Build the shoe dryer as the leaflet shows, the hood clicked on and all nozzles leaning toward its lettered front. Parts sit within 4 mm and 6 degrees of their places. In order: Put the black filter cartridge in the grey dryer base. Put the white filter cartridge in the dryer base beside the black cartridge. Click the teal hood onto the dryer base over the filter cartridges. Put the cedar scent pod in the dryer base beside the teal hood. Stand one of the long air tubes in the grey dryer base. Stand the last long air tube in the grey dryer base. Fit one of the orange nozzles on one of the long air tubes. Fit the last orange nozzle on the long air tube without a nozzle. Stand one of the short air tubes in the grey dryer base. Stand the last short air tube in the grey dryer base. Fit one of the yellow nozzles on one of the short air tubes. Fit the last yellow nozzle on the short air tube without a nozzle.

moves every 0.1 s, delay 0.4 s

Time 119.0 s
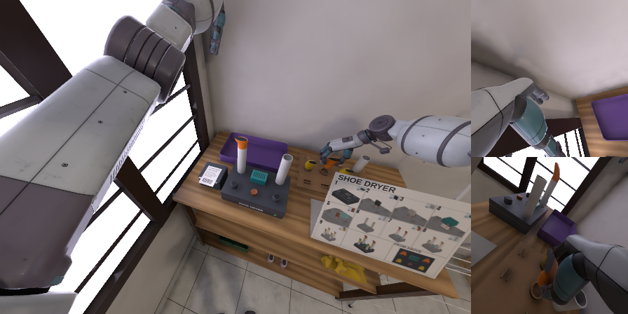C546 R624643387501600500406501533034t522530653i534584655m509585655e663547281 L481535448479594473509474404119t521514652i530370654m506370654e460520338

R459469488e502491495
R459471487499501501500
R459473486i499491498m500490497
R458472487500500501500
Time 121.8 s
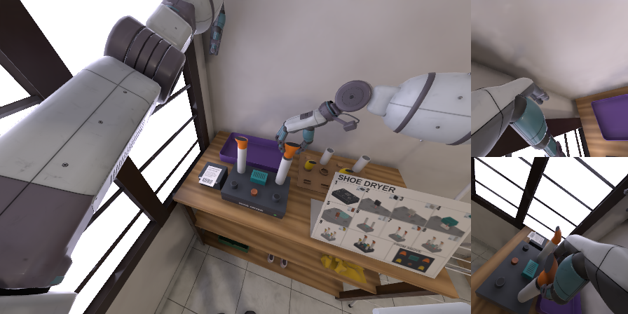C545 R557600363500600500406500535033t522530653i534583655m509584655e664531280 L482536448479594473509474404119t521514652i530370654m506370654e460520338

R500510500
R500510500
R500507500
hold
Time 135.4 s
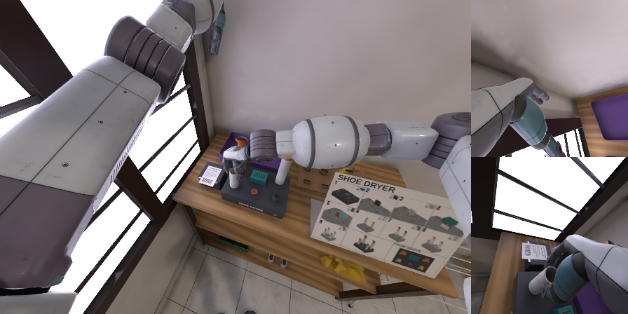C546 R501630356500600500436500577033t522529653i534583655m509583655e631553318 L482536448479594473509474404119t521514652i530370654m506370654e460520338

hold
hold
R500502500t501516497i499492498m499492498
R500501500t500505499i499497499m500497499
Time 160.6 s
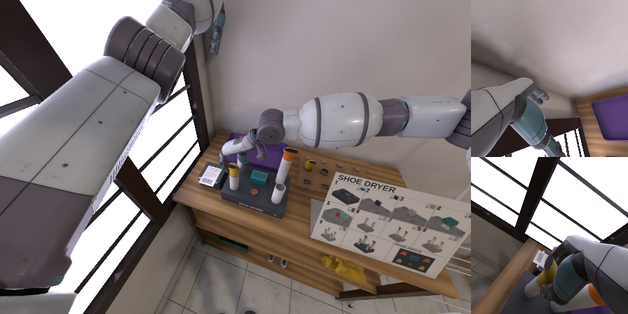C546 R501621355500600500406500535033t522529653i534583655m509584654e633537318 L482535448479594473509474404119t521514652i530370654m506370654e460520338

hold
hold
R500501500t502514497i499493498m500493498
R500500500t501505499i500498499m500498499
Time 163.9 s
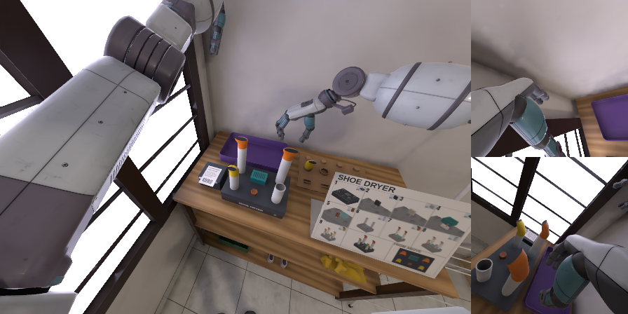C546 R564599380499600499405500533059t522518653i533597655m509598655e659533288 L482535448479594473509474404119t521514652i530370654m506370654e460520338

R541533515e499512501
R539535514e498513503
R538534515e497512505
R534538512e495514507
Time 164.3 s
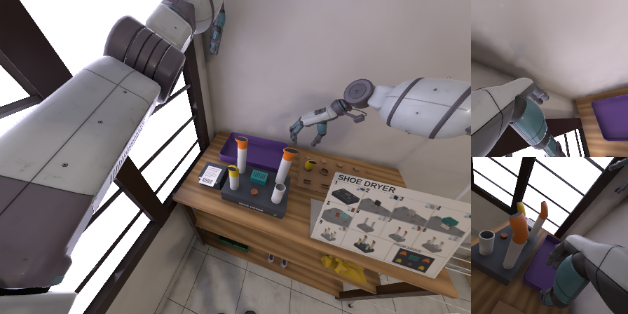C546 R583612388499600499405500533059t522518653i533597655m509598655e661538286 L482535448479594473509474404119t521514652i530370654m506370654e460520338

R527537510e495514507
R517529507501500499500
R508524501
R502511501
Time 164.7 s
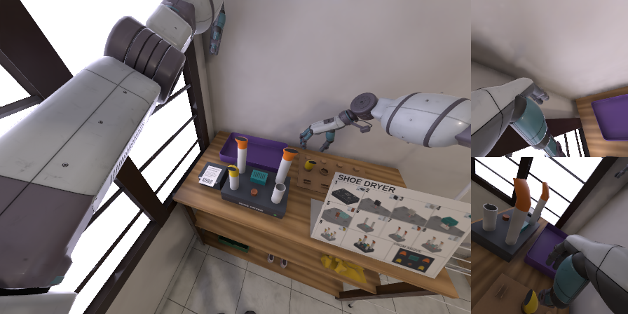C545 R600627394500600499405500532059t522518653i533597655m509598655e660543287 L482536448479594473509474404119t521514652i530370654m506370654e460520338

R500503500
hold
hold
hold
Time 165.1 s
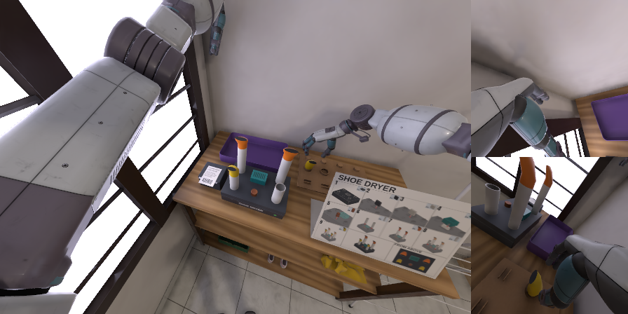C546 R606639396500600500405500532059t522518653i533597655m509598655e658548289 L482535448479594473509474404119t521514652i530370654m506370654e460520338

hold
R500511500
R500521499500501500500
R501526499
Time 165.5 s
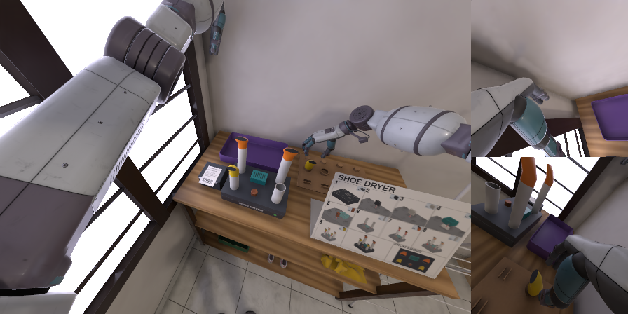C545 R606639397500600500405500532059t522518653i533597655m509598655e658549289 L482535448479594473509474404119t521514652i530370654m506370654e460520338

R501525501e495508505
R500525501
R500524500
R500524499
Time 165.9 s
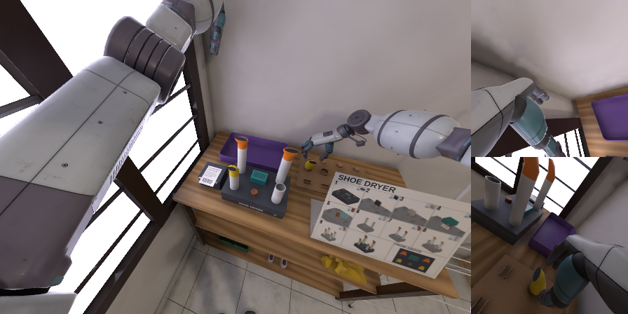C545 R606645396500600500406500533059t522518653i533597655m509598655e657551290 L482536448479594473509474404119t521514652i530370654m506370654e460520338

R500519500
R500510500
hold
hold
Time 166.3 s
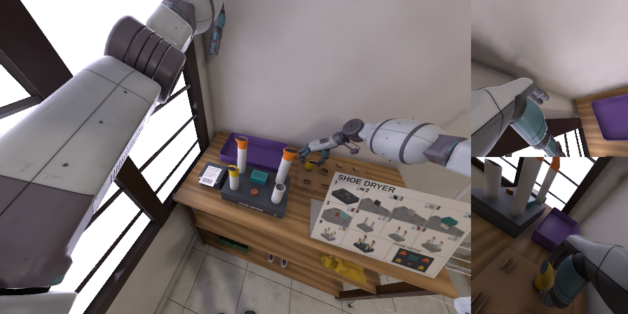C545 R606657397500600500406500533059t522518653i533597655m509598655e655555292 L482536448479594473509474404119t521514652i530370654m506370654e461519338

R500501500t500502500i500498500m500498500
Rt500506500i500495500m500495500
R500501500i500495500m500495500
Ri500495500m500495500
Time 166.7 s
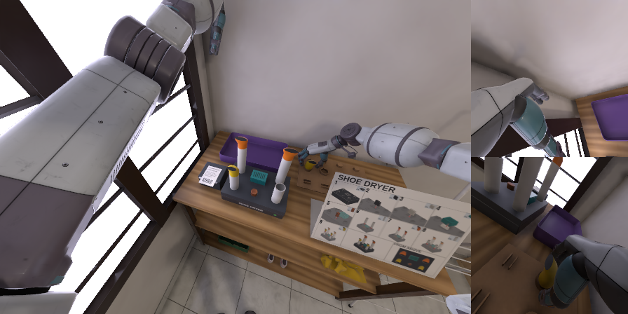C546 R606660397500600500406500533059t522518653i533597655m509598655e654558293 L482536448479594473509474404119t521514652i530370654m506370654e460520338

Rt500504500i500495500m500495500
Ri500494500m500495500
Rt500503500i500494500m500495500
Rt499503500i500494500m500495500
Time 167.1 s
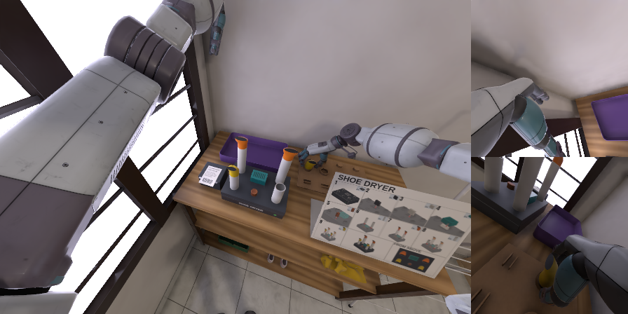C546 R606661397500600500406500533049t522523653i533593655m509593654e654558293 L482536448479594473509474404119t521514652i530370654m506370654e460520338

Rt499504500i500494500m500495500
Rt500504500i500494500m500495500
Rt500501500i500499500m500499500
R500499500t501508499i499496499m500497499
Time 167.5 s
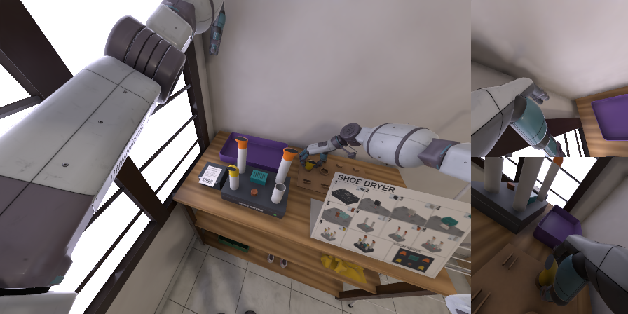C545 R606661397500600500406500533040t522526653i533586655m509587654e654558293 L482536448479594473509474404119t521514652i530370654m506370654e461520339

R500491500t501515497i499493498m500494498
R500481500t502520496i499490497m499492497e505488497
R499472497e507483494
R497467493t502520496i499489497m499490497
R493460486m500490497
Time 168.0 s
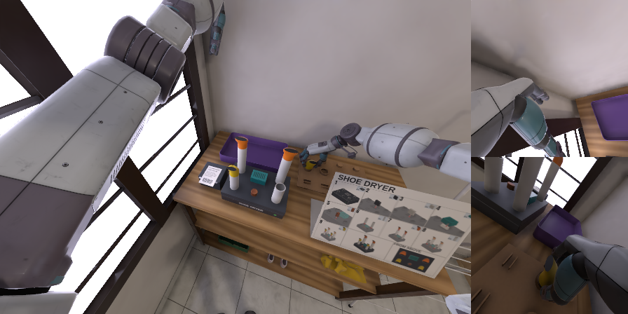C545 R606660397500600500406500533036t521527653i534583655m509584655e654558293 L482536448479594473509474404119t521514652i530370654m506370654e461520338

R489458478
R487458473
R484458470e516480473
R483460468
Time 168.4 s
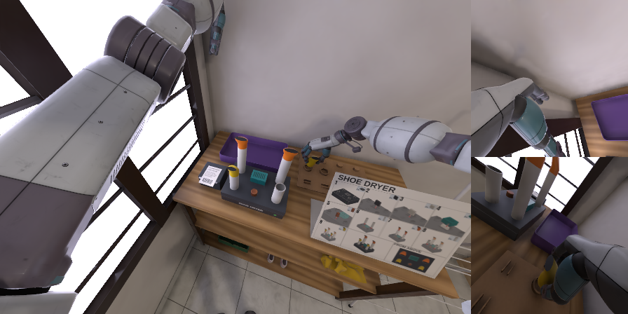C546 R606649396500600500406500533033t521529653i534582655m509583654e657552290 L481535448479594473509474404119t521514652i530370654m506370654e461519338

R482462466
R482464465
R482465464499501501500
R481467463
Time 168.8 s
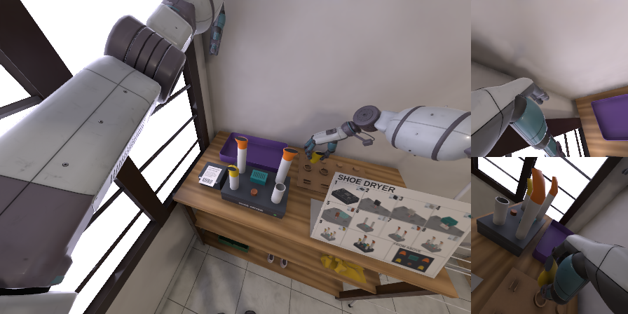C546 R600631385501600501406501533033t521529653i534582655m509583655e664544279 L482536448479594473509474404119t521514652i530370654m506370654e461519338

R479469462
R478471461
R477474460
R473479460
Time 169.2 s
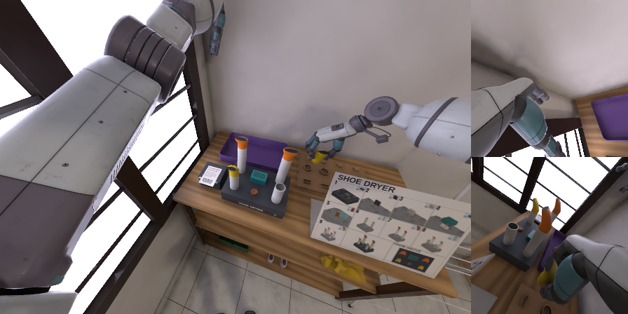C546 R593615369501600501406501534033t521529653i534582655m509583655e670540266 L482536448479594473509474404119t521514652i530370654m506370654e461519338

R469484461
R463494467
R458505475
R455517487e494498526
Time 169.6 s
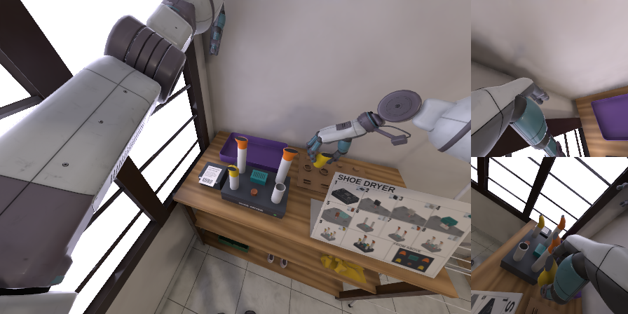C546 R583602352501600501406501535033t521529653i534582655m509583655e673538254 L482536448479594473509474404119t521514652i530370654m506370654e461519338

R455525498
R461529506
R468531508
R480526506500501501500
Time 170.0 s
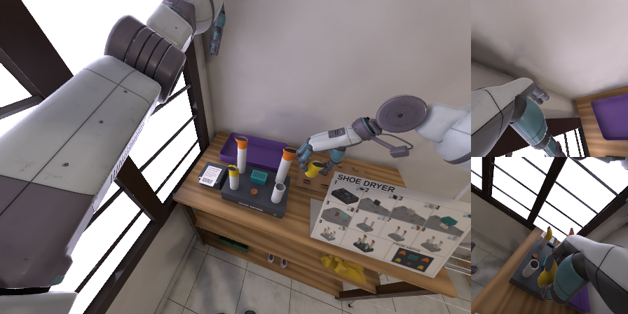C545 R568599338501600501406501535033t521529653i534582655m509583655e674538253 L482536448479594473509474404119t521514652i530370654m506370654e461519339

R491519502
R497510501
R499505500
R500502501
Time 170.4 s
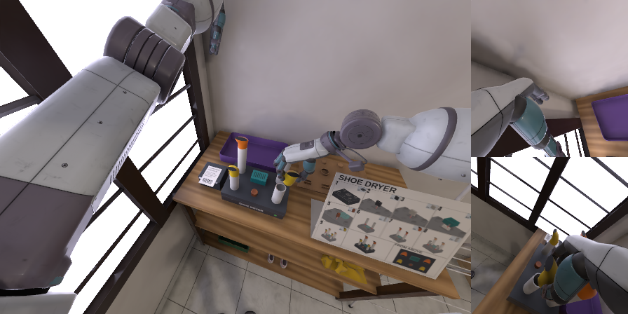C546 R551611337501600500406501534033t521529653i534582655m509583655e669538268 L482535448479594473509474404119t521514652i530370654m506370654e460520338

hold
hold
R500500500
hold
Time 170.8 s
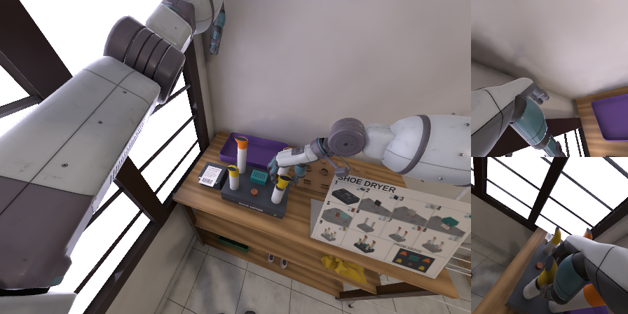C545 R548616338500600500406500535033t521529653i534582655m509583655e667540273 L482535448479594473509474404119t521514652i530370654m506370654e460520339

hold
hold
hold
R499503500500501499500
R499505500500502498500
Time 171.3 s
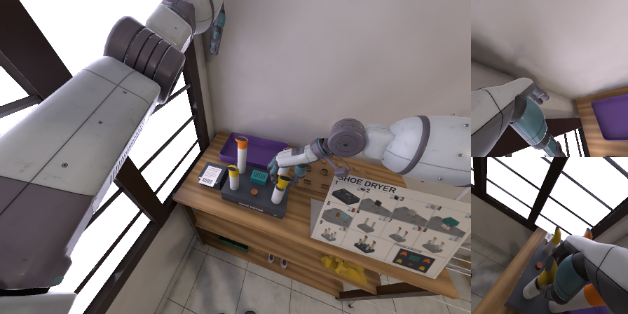C546 R548617338500600500406500535033t521529653i534582655m509583655e667540272 L482535448479594473509474404119t521514652i530370654m506370654e460520338

R500507500500502499500
R500508500
R500509500500501499500t503520495i498489497
R500510500
R500511500500500500500
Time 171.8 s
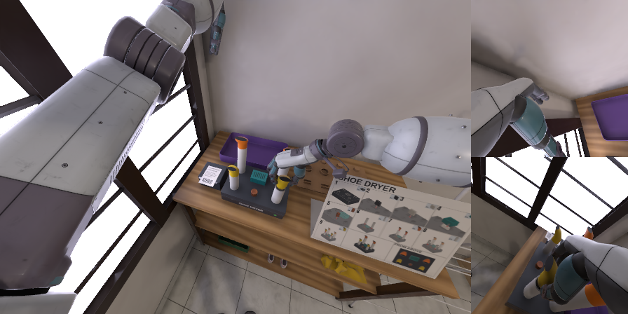C546 R548618338501600500407501537033t521529653i534582655m509583655e667540273 L482535448479594473509474404119t521514652i530370654m506370654e460520338

R500511500
R500507500
hold
hold
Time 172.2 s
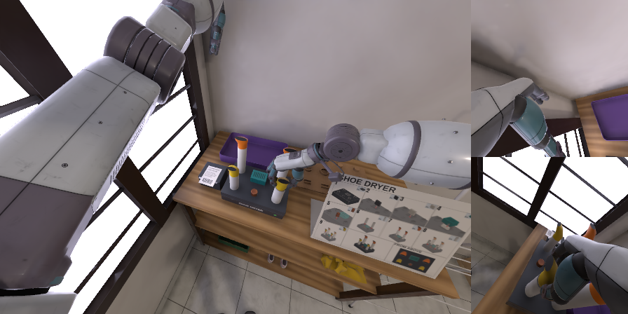C545 R548622338502600500408502538033t522529653i534582655m509583655e667541274 L482535448479594473509474404119t521514652i530370654m506370654e460520338

hold
Rt501515497i499492498m500493498
R501500500t500505499i500497499m500498499
Rt500499500i500501500m500501500
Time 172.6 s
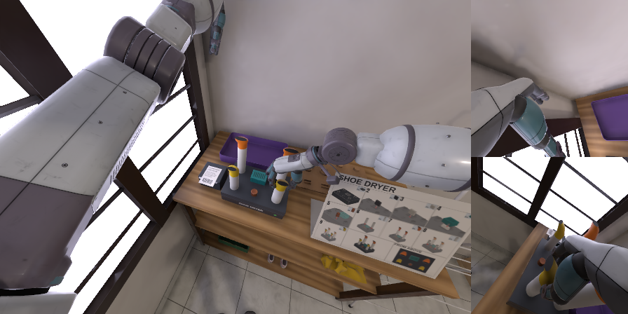C545 R548625338502600500408502538033t522529653i534582655m509583654e666542274 L482535448479594473509474404119t521514652i530370654m506370654e460520338

hold
Ri500501500m500501500
Rt500499500i500501500m500501500
Rt500497500i500503500m500503500
R500498500t500494500i499509500m500508500
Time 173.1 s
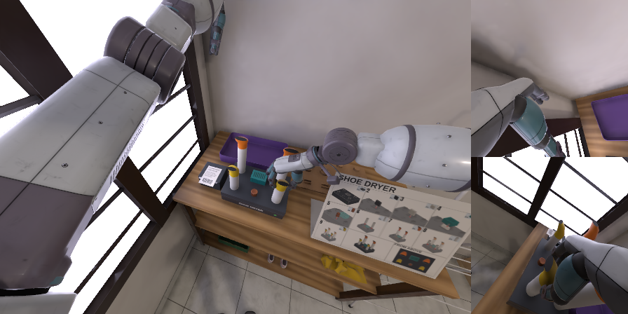C546 R548625338502600500408502538035t522527653i534583655m509584654e667542274 L482536448479594473509474404119t521514652i530370654m506370654e460520338

R499488500t500492500i499511500m500511500
R499476500t500493500i500510500m500510500e502489497
R500469500t500497500m500505500
R500467500
R499467500
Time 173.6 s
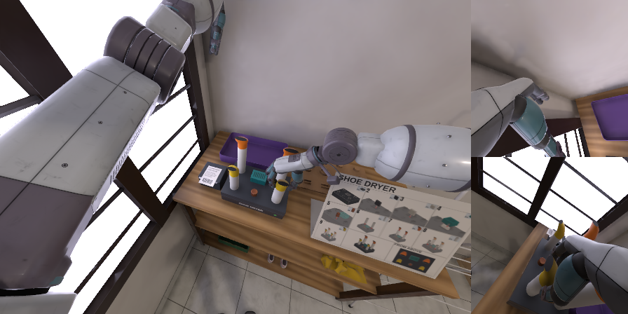C546 R548624338502600500408502538043t522524653i534587655m509588655e667542274 L482535448479594473509474404119t521514652i530370654m506370654e460520338

R499464501
R499457501
R498452502
R493452508e495484510
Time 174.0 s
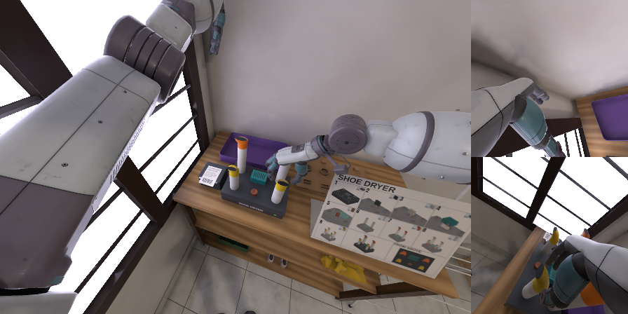C545 R548612339502600500408502538059t522518653i534597655m509597655e667538273 L482535448479594473509474404119t521514652i530370654m506370654e460520339

R487455515e491483520
R481462522e486482528
R479471525
R482478522
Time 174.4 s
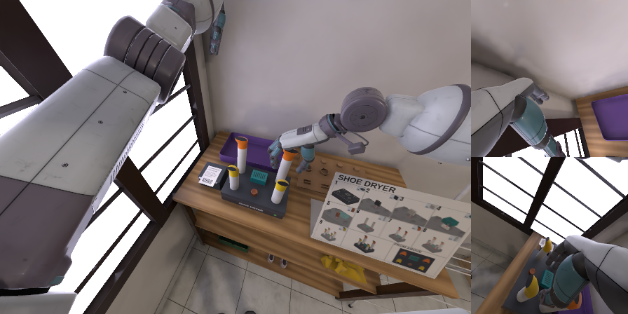C546 R547594339502600500407502538059t522518653i534597655m509597655e668534271 L482536448479594473509474404119t521514652i530370654m506370654e460520338

R488487514
R494494506
hold
hold
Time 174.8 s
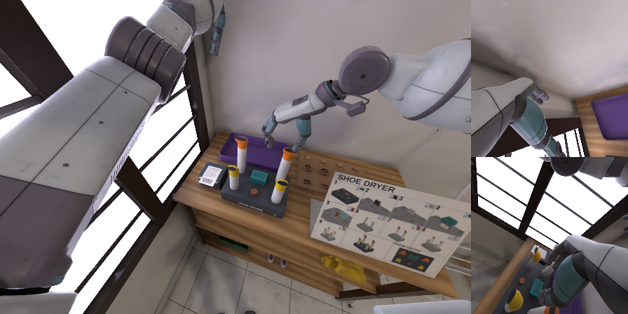C545 R540577347502600500407502538059t522518653i534597655m509597655e662527283 L482536448479594473509474404119t521514652i530370654m506370654e461519338

hold
hold
R500500501
hold
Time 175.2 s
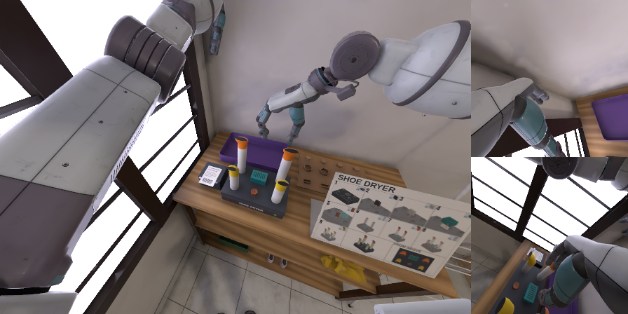C546 R537574351503600499408503538059t522518653i534597655m509597655e659525288 L482536448479594473509474404119t521514652i530370654m506370654e461519338

R500500501
hold
hold
hold
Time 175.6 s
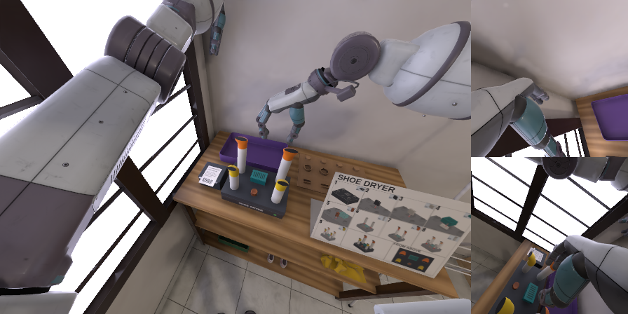C546 R537574351502600500408502538059t522518653i534597655m509597655e659525288 L482536448479594473509474404119t521514652i530370654m506370654e461520338

hold
hold
hold
hold
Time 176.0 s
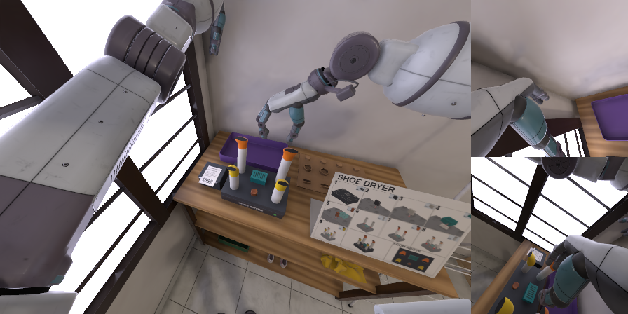C545 R537574352502600500408502538059t522518653i534597655m509597655e659525288 L482536448479594473509474404119t521514652i530370654m506370654e461520339

hold
hold
hold
hold
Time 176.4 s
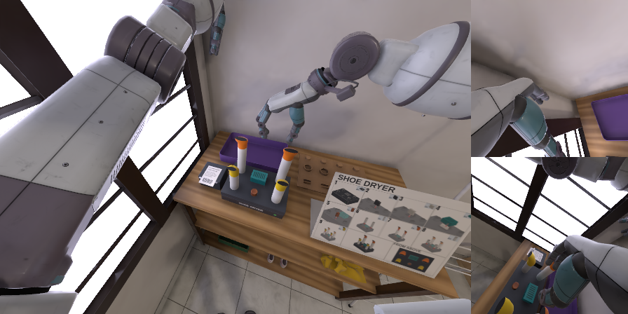C546 R537574352502600500408502538059t522518653i534597655m509597655e659525288 L482536448479594473509474404119t521514652i530370654m506370654e461520338

hold
hold
hold
hold
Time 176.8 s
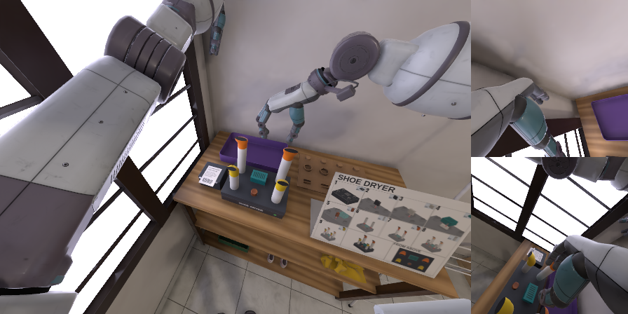C546 R537574352502600500408502538059t522518653i534597655m509597655e659525288 L482536448479594473509474404119t521514652i530370654m506370654e461520338

done
